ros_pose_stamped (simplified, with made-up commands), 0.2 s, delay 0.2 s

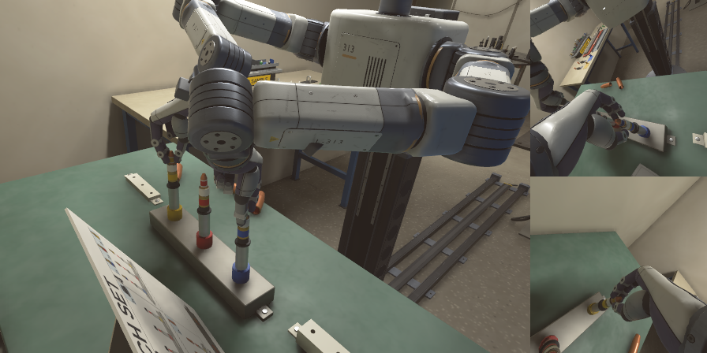R 579 -104 183, 0 0 -100, 48 -88 0, 1, tips 11 38 124, 24 54 125, 6 55 125, -10 41 57, -21 41 52. L 578 127 181, 0 -1 -100, 75 66 -1, 23, tips 15 -28 124, 24 -66 125, 6 -66 125, -10 -40 66, -21 -39 60. Base. Camera 879 489 502, -60 -64 -48, -75 66 7
right_pose: {position: {x: 0.5787, y: -0.1036, z: 0.1832}, orientation: {x: 0.969, y: 0.246, z: 0.002, w: 0.002}}
right_gripper: {position: 0.0014}
right_thumb: {thumb_x: 0.0109, thumb_y: 0.0381, thumb_z: 0.1239}
right_index: {index_x: 0.0240, index_y: 0.0541, index_z: 0.1246}
right_middle: {middle_x: 0.0061, middle_y: 0.0549, middle_z: 0.1249}
right_ring: {ring_x: -0.0097, ring_y: 0.0414, ring_z: 0.0566}
right_little: {little_x: -0.0215, little_y: 0.0406, little_z: 0.0517}
left_pose: {position: {x: 0.5776, y: 0.1269, z: 0.1814}, orientation: {x: 0.413, y: 0.911, z: -0.006, w: 0.003}}
left_gripper: {position: 0.0226}
left_thumb: {thumb_x: 0.0150, thumb_y: -0.0282, thumb_z: 0.1244}
left_index: {index_x: 0.0239, index_y: -0.0659, index_z: 0.1250}
left_middle: {middle_x: 0.0060, middle_y: -0.0657, middle_z: 0.1251}
left_ring: {ring_x: -0.0097, ring_y: -0.0399, ring_z: 0.0658}
left_little: {little_x: -0.0211, little_y: -0.0387, little_z: 0.0598}
base: {forward: 0.0000, left: 0.0000, turn_left: 0.000}

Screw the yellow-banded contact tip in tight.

right_pose: {position: {x: 0.5786, y: -0.1032, z: 0.1833}, orientation: {x: 0.990, y: 0.144, z: 0.001, w: -0.001}}
right_gripper: {position: 0.0000}
right_thumb: {thumb_x: 0.0213, thumb_y: 0.0495, thumb_z: 0.1206}
right_index: {index_x: 0.0220, index_y: 0.0494, index_z: 0.1226}
right_middle: {middle_x: 0.0054, middle_y: 0.0490, middle_z: 0.1216}
right_ring: {ring_x: -0.0096, ring_y: 0.0416, ring_z: 0.0560}
right_little: {little_x: -0.0215, little_y: 0.0417, little_z: 0.0509}
left_pose: {position: {x: 0.5775, y: 0.1267, z: 0.1813}, orientation: {x: 0.413, y: 0.911, z: -0.006, w: 0.003}}
left_gripper: {position: 0.0228}
left_thumb: {thumb_x: 0.0149, thumb_y: -0.0283, thumb_z: 0.1244}
left_index: {index_x: 0.0239, index_y: -0.0658, index_z: 0.1250}
left_middle: {middle_x: 0.0067, middle_y: -0.0652, middle_z: 0.1254}
left_ring: {ring_x: -0.0098, ring_y: -0.0399, ring_z: 0.0657}
left_little: {little_x: -0.0208, little_y: -0.0386, little_z: 0.0599}
base: {forward: -0.0001, left: 0.0000, turn_left: 0.000}
